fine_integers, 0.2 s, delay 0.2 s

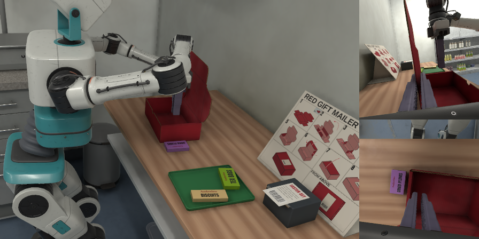R 443 -83 120, 0 2 -100, 1 100 2, 10. L 539 86 134, -1 -100 0, -100 1 3, 8. Base. Camera 14 -1312 748, 31 84 -45, 95 -29 10
44334,-8293,11972,121,31409,241,1038,53887,8550,13363,12138,-11895,11851,830,0,0,0

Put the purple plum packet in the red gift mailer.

43678,-16240,10041,18,31402,1262,6017,53879,8495,13365,12163,-11900,11832,0,-5,-12,-3
